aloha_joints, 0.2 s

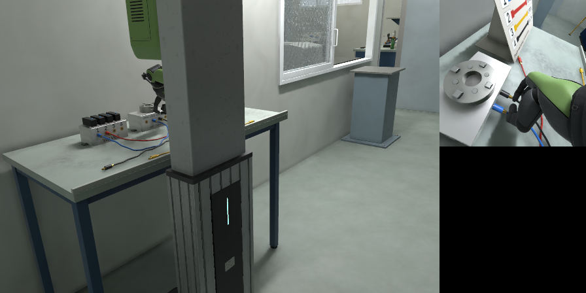R joints 25 19 70 -85 90, 565 -364 932, 21 31 -93, -3 -95 -32, 0, tips 18 37 105, 19 59 106, 6 44 65, -10 41 60. Torso joints 875. Base. Camera -802 719 1343, 64 -70 -32, -75 -66 -4
[0.438, 0.340, 1.220, -1.483, 1.578, 0.00, 0.018, 0.037, 0.105, 0.019, 0.059, 0.106, 0.006, 0.044, 0.065, -0.010, 0.041, 0.060, 0.875, 0.000, 0.000, 0.000]

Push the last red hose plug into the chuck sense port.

[0.252, 0.330, 1.532, -1.501, 1.680, 0.25, 0.015, 0.018, 0.108, 0.016, 0.078, 0.108, 0.006, 0.044, 0.071, -0.010, 0.040, 0.065, 0.875, 0.000, 0.000, 0.000]
